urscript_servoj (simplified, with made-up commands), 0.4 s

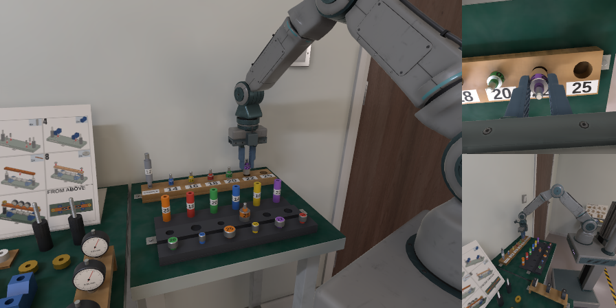R joints 11 47 10 89 -10 46 20, 633 -46 54, -1 0 -100, -30 -95 0, 21. Torso joints 518. Base. Camera 12 471 392, 76 -55 -35, -59 -81 1
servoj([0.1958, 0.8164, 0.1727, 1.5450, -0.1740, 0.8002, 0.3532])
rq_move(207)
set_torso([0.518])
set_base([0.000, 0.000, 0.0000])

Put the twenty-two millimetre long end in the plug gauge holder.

servoj([0.1953, 0.8281, 0.1698, 1.5489, -0.1756, 0.7844, 0.3532])
rq_move(255)
set_base([0.000, 0.000, 0.0002])
